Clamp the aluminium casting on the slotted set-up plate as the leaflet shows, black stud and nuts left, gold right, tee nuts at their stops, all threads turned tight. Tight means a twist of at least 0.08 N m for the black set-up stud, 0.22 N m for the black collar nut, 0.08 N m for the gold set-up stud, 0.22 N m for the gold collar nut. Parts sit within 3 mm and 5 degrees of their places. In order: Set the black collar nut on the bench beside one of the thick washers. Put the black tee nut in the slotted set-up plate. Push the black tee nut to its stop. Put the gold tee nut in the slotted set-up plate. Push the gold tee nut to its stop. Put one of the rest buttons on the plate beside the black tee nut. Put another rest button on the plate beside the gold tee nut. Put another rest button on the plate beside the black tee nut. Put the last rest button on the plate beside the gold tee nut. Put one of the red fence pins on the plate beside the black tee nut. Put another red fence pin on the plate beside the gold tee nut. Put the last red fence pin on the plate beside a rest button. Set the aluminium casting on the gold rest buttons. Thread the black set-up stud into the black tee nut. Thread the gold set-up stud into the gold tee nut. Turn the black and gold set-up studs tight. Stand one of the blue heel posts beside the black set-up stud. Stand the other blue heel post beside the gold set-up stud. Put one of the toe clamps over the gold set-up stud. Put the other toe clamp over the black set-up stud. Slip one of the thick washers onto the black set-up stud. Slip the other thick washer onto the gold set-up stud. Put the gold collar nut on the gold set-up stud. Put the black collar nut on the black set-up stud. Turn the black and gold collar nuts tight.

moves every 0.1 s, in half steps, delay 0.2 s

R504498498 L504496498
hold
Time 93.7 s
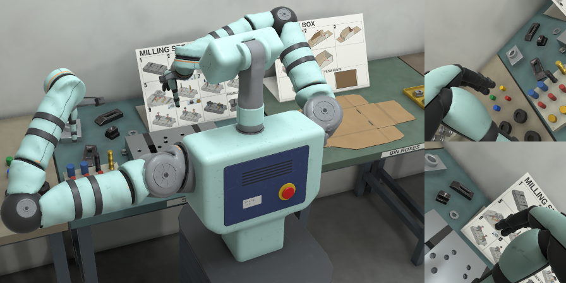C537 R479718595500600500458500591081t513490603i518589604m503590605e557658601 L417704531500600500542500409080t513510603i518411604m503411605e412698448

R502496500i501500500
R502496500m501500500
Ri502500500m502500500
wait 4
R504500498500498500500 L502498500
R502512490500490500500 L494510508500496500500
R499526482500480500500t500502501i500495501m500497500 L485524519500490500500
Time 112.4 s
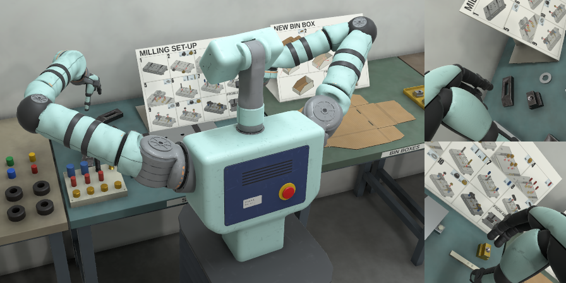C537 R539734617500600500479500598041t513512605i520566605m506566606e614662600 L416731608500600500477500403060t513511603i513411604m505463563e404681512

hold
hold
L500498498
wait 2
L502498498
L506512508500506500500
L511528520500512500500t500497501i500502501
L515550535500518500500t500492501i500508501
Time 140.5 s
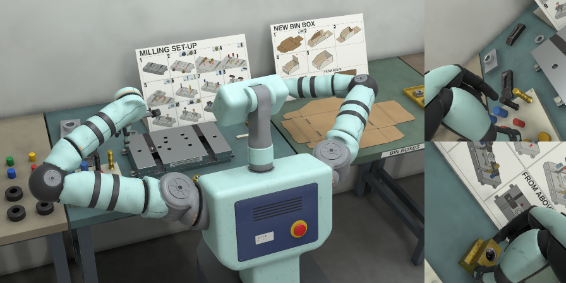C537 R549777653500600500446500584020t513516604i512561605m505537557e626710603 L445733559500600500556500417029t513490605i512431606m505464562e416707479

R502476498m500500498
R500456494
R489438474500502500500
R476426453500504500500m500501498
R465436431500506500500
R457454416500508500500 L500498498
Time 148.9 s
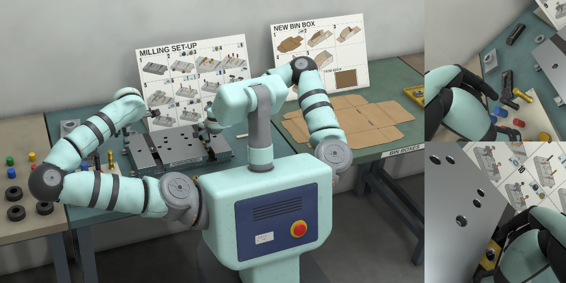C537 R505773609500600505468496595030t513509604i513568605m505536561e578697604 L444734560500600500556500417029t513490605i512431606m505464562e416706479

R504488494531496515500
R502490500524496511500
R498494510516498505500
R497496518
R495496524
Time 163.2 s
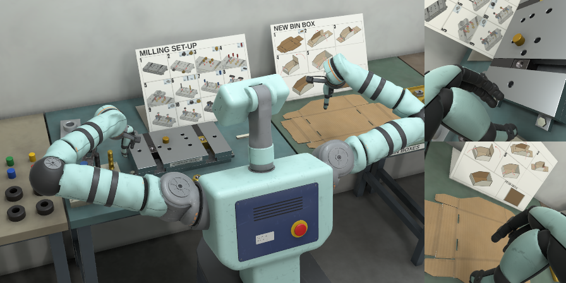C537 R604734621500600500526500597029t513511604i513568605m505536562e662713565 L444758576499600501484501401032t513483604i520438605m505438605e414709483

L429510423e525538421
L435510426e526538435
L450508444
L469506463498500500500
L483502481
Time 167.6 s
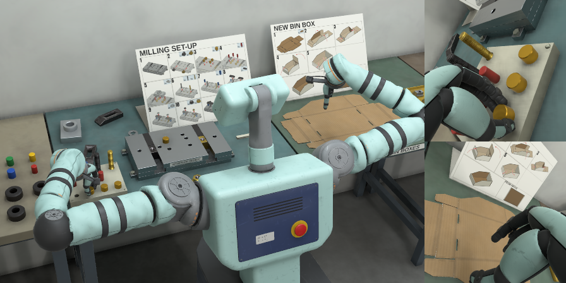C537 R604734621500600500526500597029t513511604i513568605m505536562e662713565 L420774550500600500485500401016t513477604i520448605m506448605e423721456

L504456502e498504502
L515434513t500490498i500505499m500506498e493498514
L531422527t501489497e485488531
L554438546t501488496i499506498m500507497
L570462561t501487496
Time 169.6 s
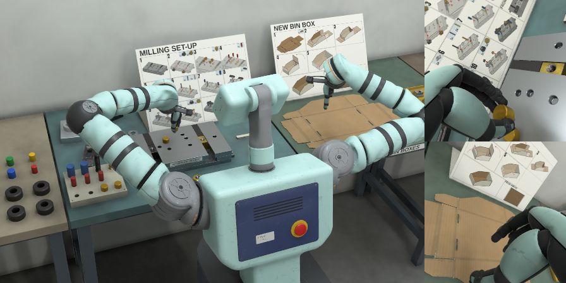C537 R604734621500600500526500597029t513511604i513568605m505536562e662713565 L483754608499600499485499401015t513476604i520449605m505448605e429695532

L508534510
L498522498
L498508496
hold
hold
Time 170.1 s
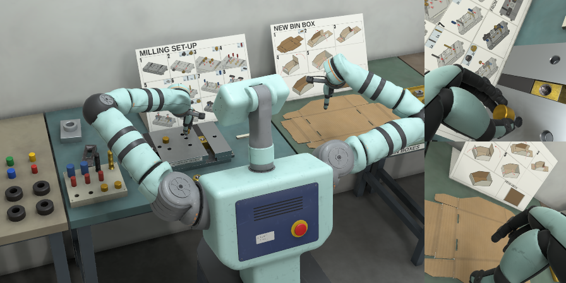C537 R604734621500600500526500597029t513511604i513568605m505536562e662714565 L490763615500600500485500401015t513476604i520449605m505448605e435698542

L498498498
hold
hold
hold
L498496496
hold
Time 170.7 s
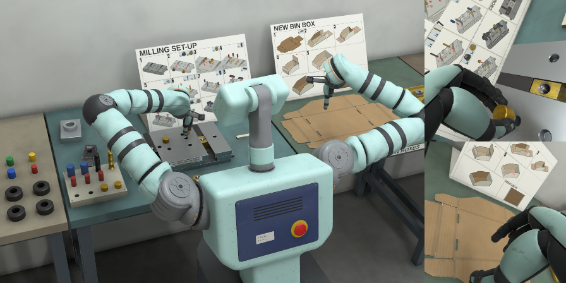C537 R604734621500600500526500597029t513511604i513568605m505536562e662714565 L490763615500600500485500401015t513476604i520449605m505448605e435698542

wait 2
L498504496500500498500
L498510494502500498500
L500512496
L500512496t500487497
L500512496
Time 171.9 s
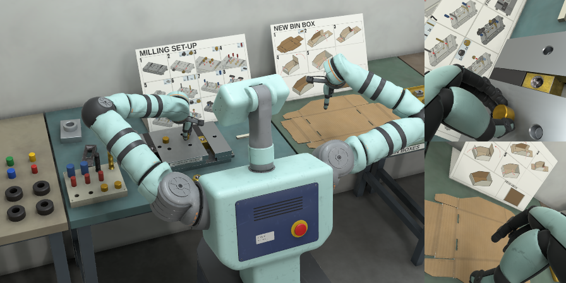C537 R604734621500600500526500597029t513511604i513568605m505536562e662714565 L490768615501600501485501401015t513476604i520449605m505448605e434701543

Lt500490498i499504499m500506498
Lt500497499i500501499m500502499
Lt500501500i500499500m500499500
Lt500501500i500499500m500499500
Lt500502500i500498500m500498500
L500498496t500502500i500497500m500497500
Lt500505500i500494500m500493500
Lt500503500i500494500
hold
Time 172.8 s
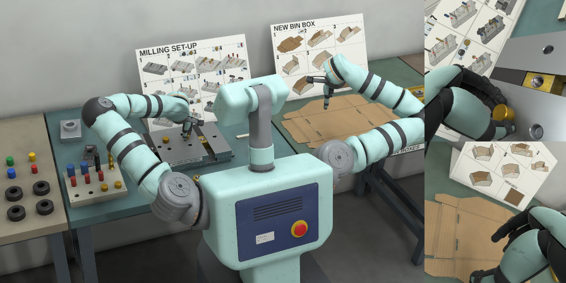C537 R604734621500600500526500597029t513511604i513568605m505536562e662714565 L490768615501600501485501401020t513479605i520446605m506445605e434701543

hold
L498494498
L498480498
L498462496
L487442484
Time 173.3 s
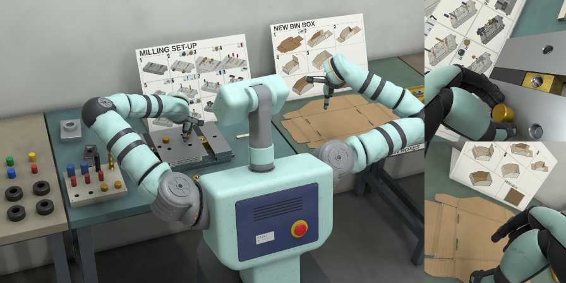C537 R604734621500600500526500597029t513511604i513568605m505536562e662714565 L490768615501600501485501401029t513482605i520440605m506440605e434701543

L473434469t500502500i500498501m500498500
L452452450
L435478434i500498500
L429498429
L427508429e455516414
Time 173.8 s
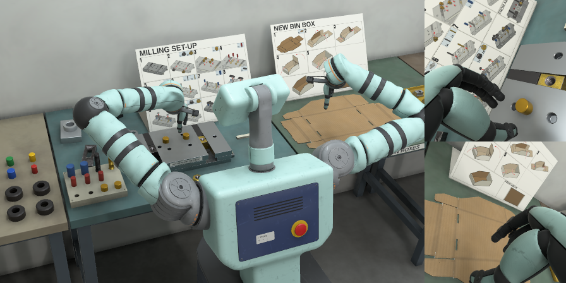C537 R605734621500600500526500597029t513511604i513568605m505536562e662714565 L484755609501600501485501401032t513483605i520439606m506438605e429696532

L427512427e460518407
L429510425
L429510425
L427512427
L427512427
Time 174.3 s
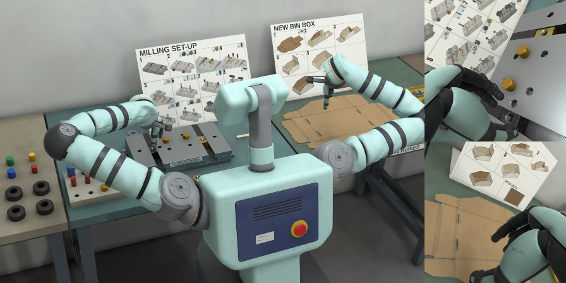C537 R604734621500600500526500597029t513511604i513568605m505536562e662714565 L465757589501600501485502401033t512484605i520438605m506438605e417701506

L427510427
L427510427
L429512429
L431510429
L433508433496500502500e523534425
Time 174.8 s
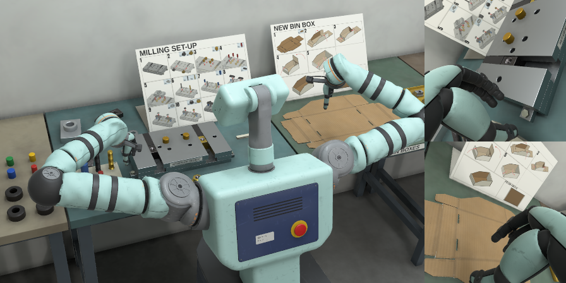C537 R604734621500600500526500597029t513511604i513568605m505536562e662714565 L445760570501600501485502401033t512484605i520438605m506438605e415711477

L450506450
L469504469
L483502483
L494500490
L498498496500500500500
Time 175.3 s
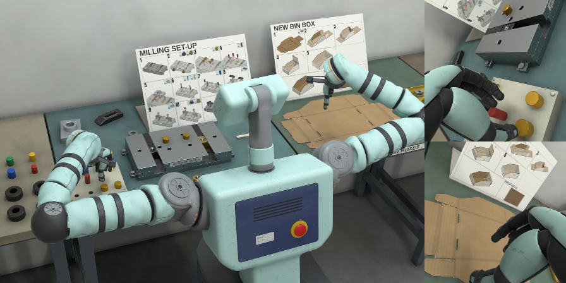C537 R604734621500600500526500597029t513511604i513568605m505536562e662713565 L431763555501600500484500401033t512484605i520438605m506438605e421719459

L500496498
hold
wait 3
L502498500
hold
hold
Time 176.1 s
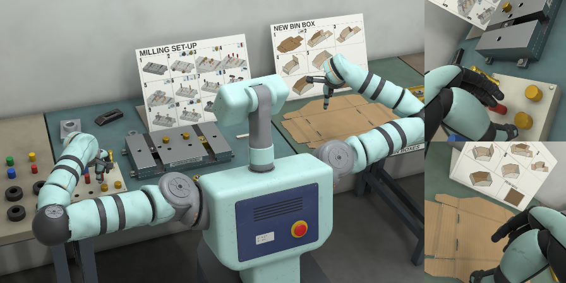C537 R604734621500600500526500597029t513511604i513568605m505536562e662713565 L430763554500600500484500401033t512484605i520438605m506438605e422719458

L502496498
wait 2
L502510498
L502522498
L502532498
L502538498
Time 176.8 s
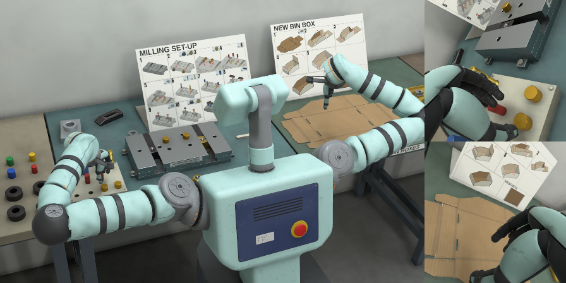C537 R604734621500600500526500597029t513511604i513568605m505536562e662713565 L430764554500600500484500401033t512484605i520438605m506438605e421719458

L502536498
L502526498
L502512498
hold
hold
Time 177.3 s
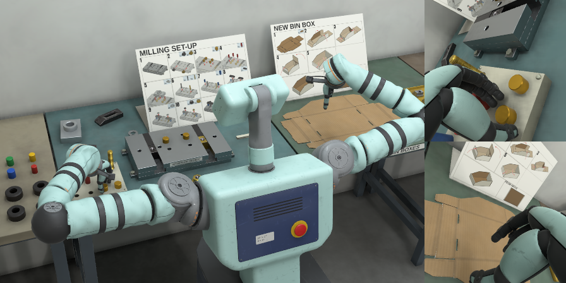C537 R604734621500600500526500597029t513511604i513568605m505536562e662713565 L430774554501600500484500401033t512484605i520438605m506438605e421718459

Lt500496500i500502500m500503500
Lt500494500i500504500m500506500
Lt500494500i500504500
Lt500495500i500504500m500506500
Lt500495500i500504500m500506500
Li500504500m500506500
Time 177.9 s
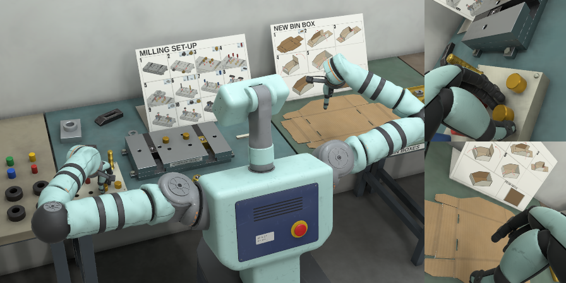C537 R604734621500600500526500597029t513511604i513568605m505536562e662713565 L430774554501600500484500401023t513478605i520441605m506443606e421718459

Lt500500499i500504500m500501499
Li500505500
Li500505500
Li500505500
Lt500496500i500501500m500502500
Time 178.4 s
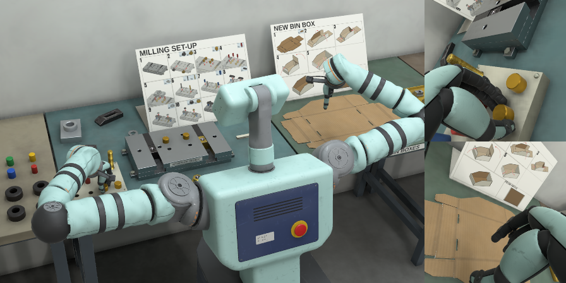C537 R604734621500600500526500597029t513511604i513568605m505536562e662713565 L430774554501600500484500401018t513478604i520447605m506446605e421718459

Lt501491498i499501499m499503499
Lt501487497i499503498m499505498
Li499505498
Lt501491498
hold
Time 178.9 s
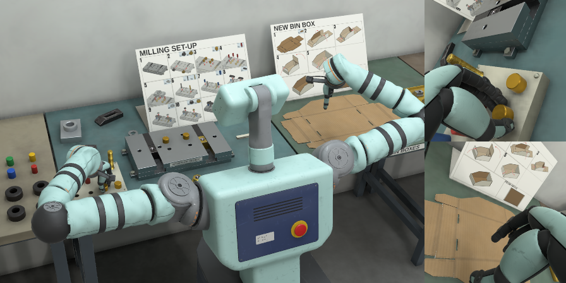C537 R604734621500600500526500597029t513511604i513568605m505536562e662713565 L430774554501600500484500401015t513476604i520448605m505447605e421718459

hold
L500480498i499504499
L502460500e500504500
L512438510500502502500e494500510
L525424521500506500500e487490529
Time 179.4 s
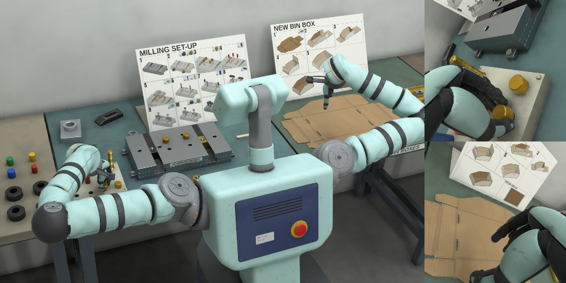C537 R604734621500600500526500597029t513511604i513568605m505536562e662713565 L430772554501600500484500401015t513476604i520449605m505447605e421718459

L546434540500510500500t500490497i499505498m500505498e478476553
L562456558500512500500t500489497i499506498m500506498
L571474567500514500500t500488496
L573484569502516500500
L573488567502516500500
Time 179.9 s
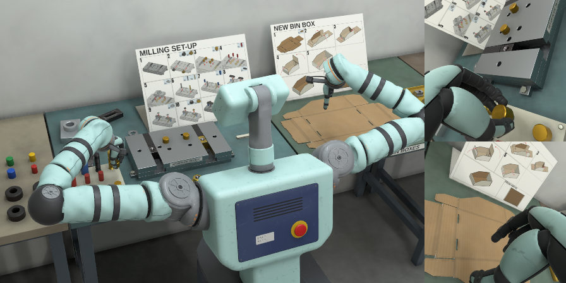C537 R604734621500600500526500597029t513511604i513568605m505536562e662713565 L441757565500600499476499403015t513475604i520449605m505447605e417714469

L575488567502516498500i499506498m500507498
L575488567502516498500e508462606
L575490567502516500500
L571492565502516500500
L564498560502514498500
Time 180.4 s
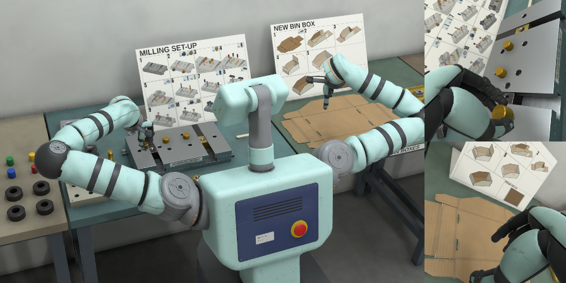C537 R604734621500600500526500597029t513511604i513568605m505536562e662713565 L461754584500600499462499408014t513475604i520449605m505447605e415704497

L556516552502512498500
L548532542502510500500
L527538525
L506534508502502500500
L498522498t500490498i499505499m500506497
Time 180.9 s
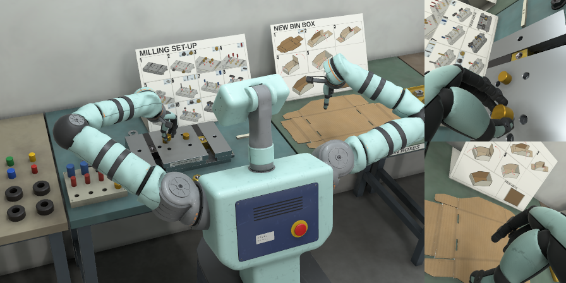C537 R604734621500600500526500597029t513511604i513568605m505536562e662713565 L477759599500600499451499413014t513475604i520449605m505447605e421700520

L498508496t500493499i499504499m500505498
hold
L500498498t500491498
hold
hold
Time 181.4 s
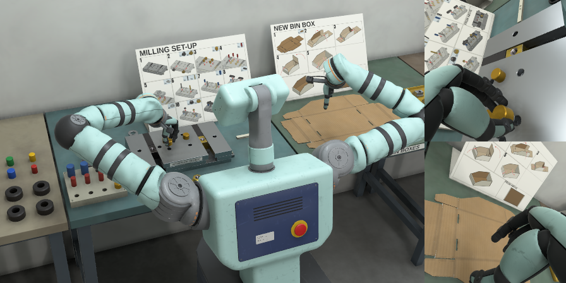C537 R604734621500600500526500597029t513511604i513568605m505536562e662714565 L477763599500600500451500413015t512476605i520449605m505447605e421702523

hold
hold
hold
L498496496
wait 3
L502504496
L504510494
L502512494
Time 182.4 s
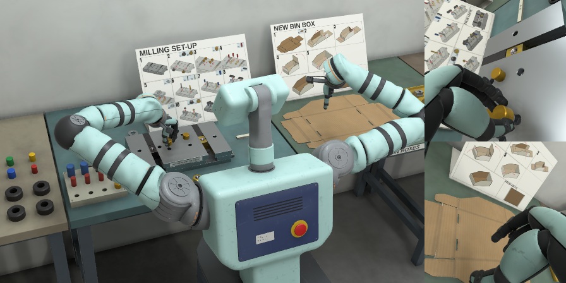C537 R604734621500600500526500597029t513511604i513568605m505536562e662714565 L477763599500600500451500413015t512476604i520449605m505447605e421702523

L500512496
L500512498
L500510498
L500504498
hold
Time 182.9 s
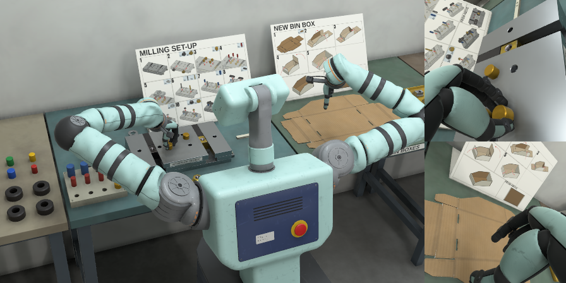C537 R604734621500600500526500597029t513511604i513568605m505536562e662714565 L477767599500600500451500413015t512476604i520449605m505447605e420704523

Lt500490497m501506498
Lt500491498i499503499m501505498
Lt500493498m500504498
Lt500498500i500501500m499501500
Lt500501500i500499500m499500500
Lt500501500m500499500
Lt500502500i500498500m500498500
Lt500502500i500497500m500497500
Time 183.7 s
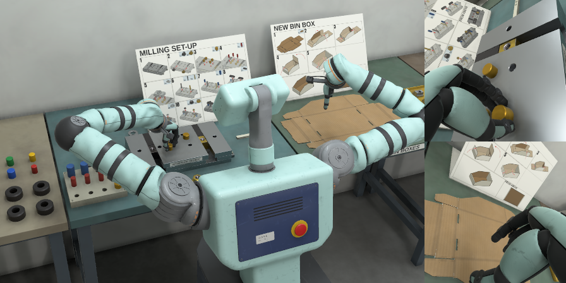C537 R604734621500600500526500597029t513511604i513568605m505536562e662713565 L477768599500600500451500413017t512477605i520448605m505446605e420704524

L500498496t500505500i500493500m500494500
Lt500503500e502496502
Li500495500
Lt501500500
L500494498
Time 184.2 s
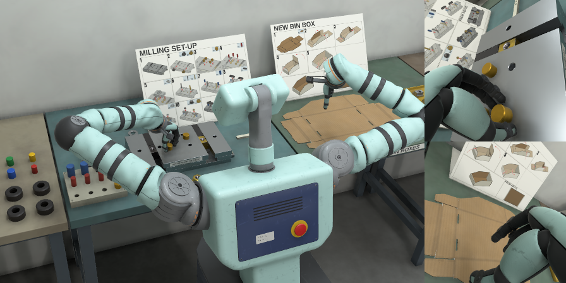C537 R604734621500600500526500597029t513511604i513568605m505536562e662713565 L477768599500600500451500413027t512481605i520442605m505440605e420704524

L500480498
L498460496
L485442481
L467436463t500502500i500498500m500498500
L450458444
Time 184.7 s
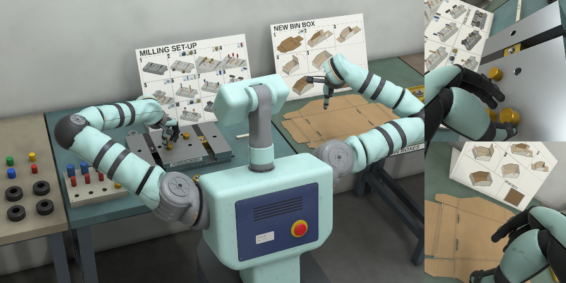C537 R604734621500600500526500597029t513511604i513568605m505536562e662713565 L477762598500600500451500413029t513481605i520440605m505440605e421702522

L437488428
L429508423
L427516421
L429518421
L431518421
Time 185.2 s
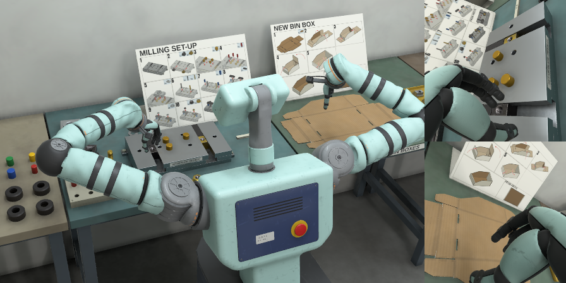C537 R604734621500600500526500597029t513511604i513568605m505536562e662713565 L461757581500600501451501413032t513483605i520438605m505438605e415704500

L431518423
L435516426
L452512444e514524439
L469508463
L483504481498500500500
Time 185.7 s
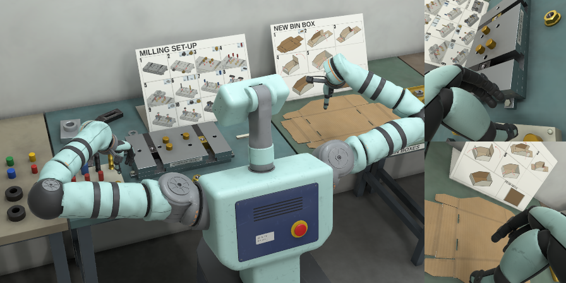C537 R604734621500600500526500597029t513511604i513568605m505536562e662713565 L443762561500600501451501413032t513483605i520438605m505438605e417712472

L492500490
hold
hold
hold
L502510498
L502522498
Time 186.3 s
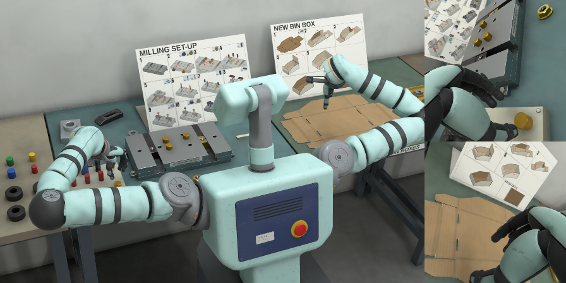C537 R604734621500600500526500597029t513511604i513568605m505536562e662713565 L440763558500600500451500413032t513483605i520438605m505438605e418715466

L502532498
L502538498
L502536498
L502528498500500502500
hold
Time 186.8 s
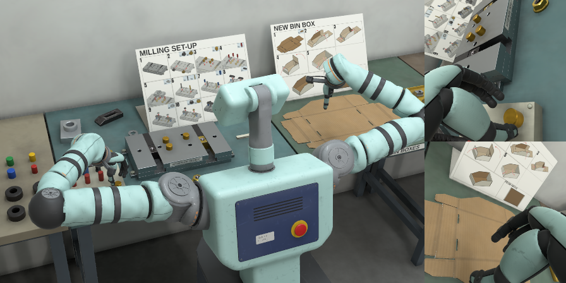C537 R604734621500600500526500597029t513511604i513568605m505536562e662713565 L440771558500600500451500413032t513483605i520438605m505438605e418715467

L500502498
L500498498
Lt500494500i500505500m500505500
hold
Lt500494500i500505500m500505500
